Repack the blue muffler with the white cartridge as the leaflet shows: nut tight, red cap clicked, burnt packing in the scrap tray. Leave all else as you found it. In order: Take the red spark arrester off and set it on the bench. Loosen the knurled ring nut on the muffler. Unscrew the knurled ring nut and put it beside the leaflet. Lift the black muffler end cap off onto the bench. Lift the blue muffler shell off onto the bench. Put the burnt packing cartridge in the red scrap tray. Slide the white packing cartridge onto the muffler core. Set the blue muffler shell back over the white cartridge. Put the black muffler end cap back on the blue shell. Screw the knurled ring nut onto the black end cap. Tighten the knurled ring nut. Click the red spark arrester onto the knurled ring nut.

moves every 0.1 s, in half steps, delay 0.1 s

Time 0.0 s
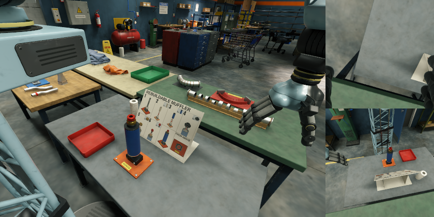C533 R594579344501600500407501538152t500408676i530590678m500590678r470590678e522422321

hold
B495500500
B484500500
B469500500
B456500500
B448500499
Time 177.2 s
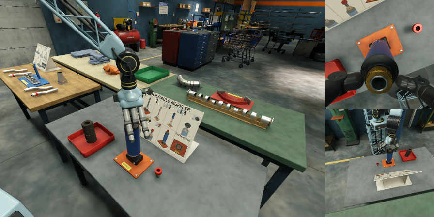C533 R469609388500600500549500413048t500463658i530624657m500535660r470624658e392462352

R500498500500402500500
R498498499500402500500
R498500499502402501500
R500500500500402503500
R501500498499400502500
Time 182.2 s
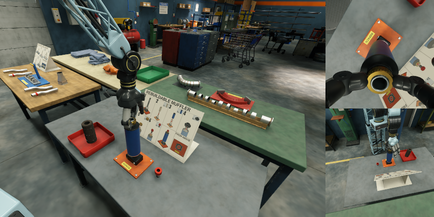C533 R468609388500600500517500599034t500470658i530596676m500528660r470595676e417452332

R502498497497598500500
R502498497498600499500
R502498497498600499500
R504498495500598500500
R502498497500598500500
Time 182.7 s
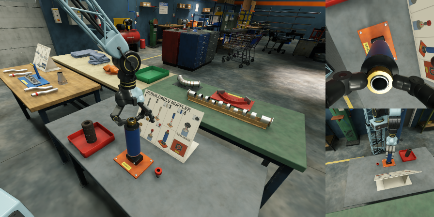C533 R469609388500600500589500545034t500470658i530594677m500528660r470594676e408454339

R501498496500600500500t500514494i500501499m500478489r500501500e463514529
R501498496499600502500t500518491m500472484
R501498496500598500500t500519490m500471483
R501498496500598500500t500520490m500470483
R500498497500598500500r500499500
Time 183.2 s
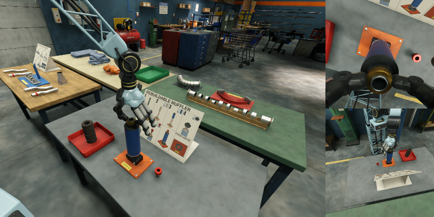C533 R469609388500600500589500454033t500470658i530595676m500527660r470596676e399458346

R500498497500586500500
R500496497500568500500
R501496498500558500500e470518523
R501498498500554500500
R501498498500554500500
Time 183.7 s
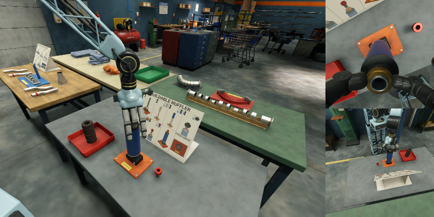C533 R469609388500600500534501406033t500470658i530595676m500527660r470594676e390463353

R501496498500554500500
R501496498500554500500
R500496500500554500500
R500496500499554502500
R501496498500556500500
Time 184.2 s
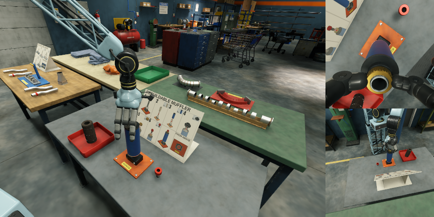C533 R469609387500600501484501401033t500470658i530595676m500527660r470594676e384467358

R500496500500556500500
R501496498500556500500
R500500500500500500500
hold
hold
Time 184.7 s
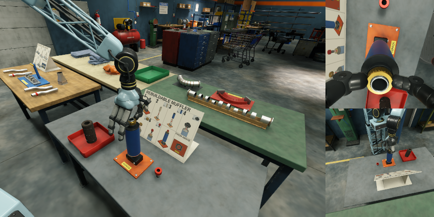C533 R469609387500600500451500413033t500470658i530595676m500527660r470594676e380471362

hold
hold
Rt500518491i500499501m500471484
Rt500509496m500485494
R500498500t500499500i500500499m500499500
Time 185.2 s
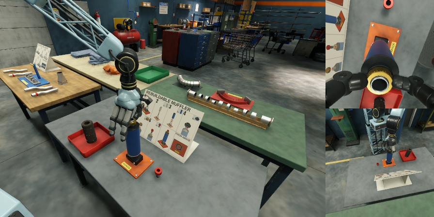C533 R469609387500600500454500411033t500470658i530595676m500527660r470594676e380470361

Ri500500499m500500501
Rm500499500
R500498500t500500499i500501500m500500499
R500496500m500499499
R500482500t500497500m500502499
R500462500t500496500m500503499
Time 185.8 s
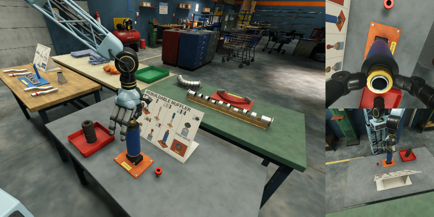C533 R469609387500600500454500411038t500468658i530596675m500530661r470594676e380470361

R498438499m500503499
R501424498t500499500i500513493r500514493
R510432493i500520489m500501500r500517491
R521452486i500520488r500517490
R537490475i500517488r500516489
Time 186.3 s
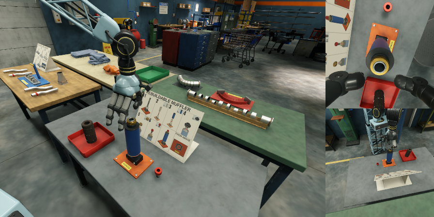C533 R470593387500600501454501411044t500465657i530606671m500533660r470605671e377463352

R548526466i500511492r500514490
R554558463500502500500i500507494r500510492e552526537
R554574463i500503497r500505495
R551582463i500502498
R548586464i500503497r500502498
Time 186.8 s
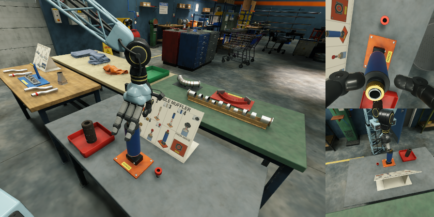C533 R482601378500600500454500411044t500465658i530621660m500533660r470623659e389467358

R544588466i500503497
R540590470501502498500i500505496
R539590472i500503497
R538592474e566556535
R534594476i500505496e566560533
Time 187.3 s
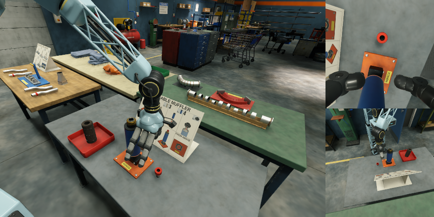C533 R494626370500600500453500412044t500465658i530621660m500533660r470625657e409479368

R530594478498502499500i500505496e568558527
R525586481e563552520
R518574486e551546516
R509554492e534534511
R502534497e521522506
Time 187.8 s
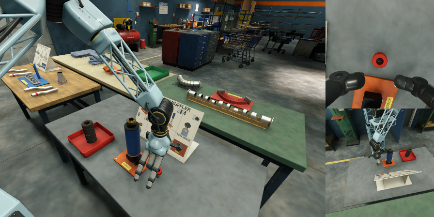C533 R501650364499600499453499412044t500465658i530624657m500533660r470625657e425494375

R500516500e509508502
Re503502500
hold
hold
R500514500
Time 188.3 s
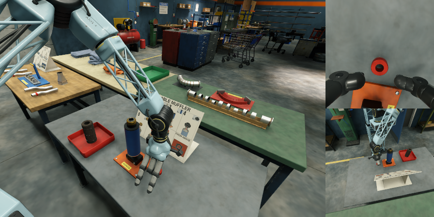C533 R502654364500600500452500412044t500465658i530625657m500533660r470625657e428497376

R501530498501502498500
R501540498
R500542500
R500536500
R500528500t500503500m500499500
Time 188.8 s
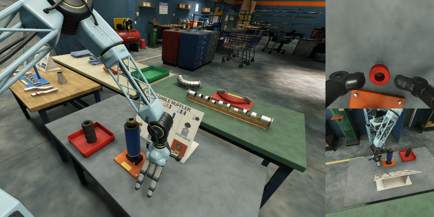C533 R502663364500600500452500412044t500465658i530625657m500533660r470625657e432502378

R500514500t500507500m500495500
R499506502t500510500m500492500
Rt500511500m500489500
Rt500503500m500496500
Rt500501498i500498502m500493496r500497503
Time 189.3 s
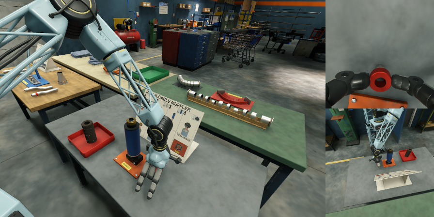C533 R502666364501600500452501412029t500474658i530625657m500527661r470625657e434504378

Rt500508495i500495504m500482490r500495504
Rt500515491i500493506m500473484r500493506
Ri500493506r500492506
Rt500518492i500492506m500473486r500492506
Rt500517492i500492506r500492506
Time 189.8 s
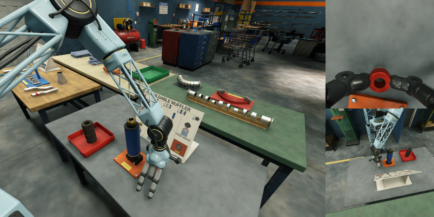C533 R502666364501600500452501412027t500474657i530618663m500524658r470617663e434504378

R500496500i500492506r500492505
R500484500i500492505m500472485r500492505e490494500
R500468500500496500500r500492505e482482497
R499438502500488500500i500497502r500492505e473458487
R499412502500480500500i500495503r500492505e463438476
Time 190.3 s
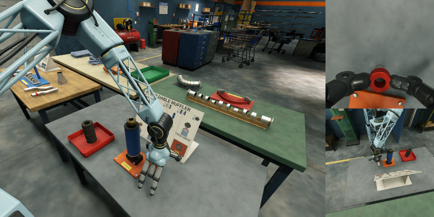C533 R502661364501600500454501411027t500474657i530606671m500524659r470605671e432502378

R495396504500476500500r500491504e455428470
R491392506499474502500i500498501e450428467
R488390509499472502500i500499500r500496502e445430463
R484390511499472502500e442432461
R478390516499472502500i500498501e439434458
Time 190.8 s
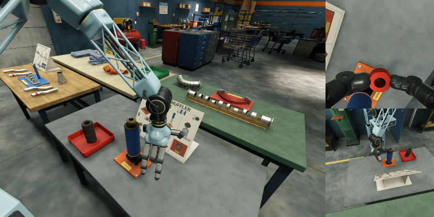C533 R500633366501600501476501403027t500474657i530602673m500524659r470595676e420483369

R474394521499472502500i500496502
R468396526499472502500
R461398528499472502500
R454404533500472500500
R447412540500472500500i500498501
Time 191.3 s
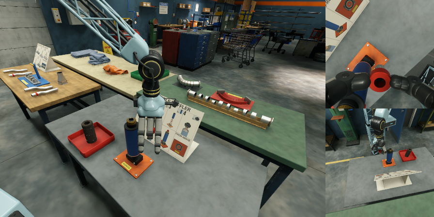C533 R491604372500600501502501400027t500474657i530598675m500524659r470595676e403465355

R435424549499472502500
R427440552499474502500e440474464
R427468555499476502500e449486478
R434496550499478502500
R457516533499484502500
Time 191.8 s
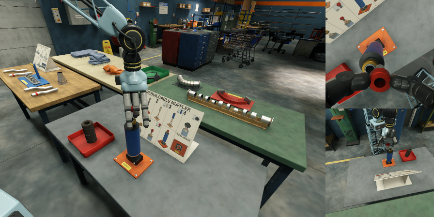C533 R473589385500600501526501404027t500474657i530597676m500524659r470595676e387456343

R479524517500490500500
R494516505500494500500
hold
hold
hold
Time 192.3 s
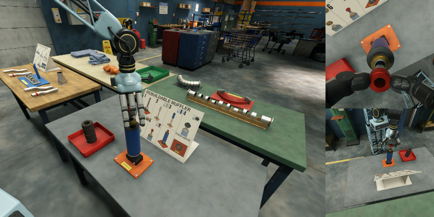C533 R469593388500600500533500406027t500474657i530597676m500524659r470595676e385456344

hold
R501504498
R501506498
R501508498
R501510498
R501512498
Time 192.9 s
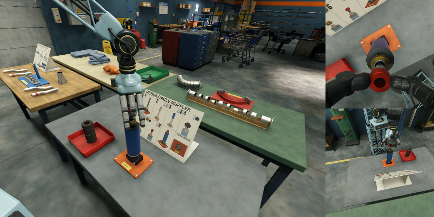C533 R469594388500600500533500406027t500474657i530597676m500524659r470595676e386457345

R500512500
R500510500
R500510500
hold
hold
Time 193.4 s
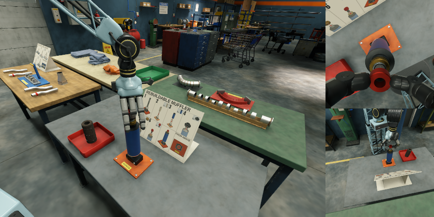C533 R469597388500600500533500406027t500474657i530597676m500524659r470595676e386458347

hold
R500500500
R500504500
R500506500
R500508500
R500510500
